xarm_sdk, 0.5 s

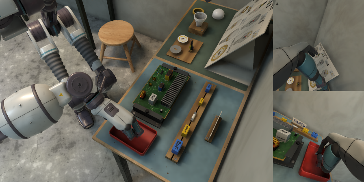R 663 -42 27, 28 9 -96, 93 20 29, 0, tips 25 48 132, 29 70 136, 8 56 79. L 560 393 370, 71 28 -65, 37 -93 0, 119, tips 21 13 152, 30 -130 154, 6 -130 154. Base. Camera 973 -188 784, -49 29 -82, 59 80 -6
right.set_servo_cartesian([662.9, -42.4, 27.3, 163.0, -1.8, 102.9])
right.set_gripper_position(0)
right.move_thumb(24.7, 47.9, 132.3)
right.move_index(29.5, 69.6, 135.5)
right.move_middle(8.4, 56.1, 78.6)
left.set_servo_cartesian([559.9, 393.3, 370.1, -179.9, -49.4, 21.4])
left.set_gripper_position(850)
left.move_thumb(21.4, 13.5, 151.9)
left.move_index(29.9, -129.6, 153.6)
left.move_middle(5.8, -130.1, 154.5)
base.move(0.0, 0.0, 0.0)

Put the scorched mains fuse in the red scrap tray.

right.set_servo_cartesian([665.8, -42.7, 8.4, 163.0, -1.8, 102.9])
right.move_thumb(25.3, 48.8, 131.8)
right.move_index(29.2, 67.6, 134.5)
right.move_middle(8.4, 56.2, 78.6)
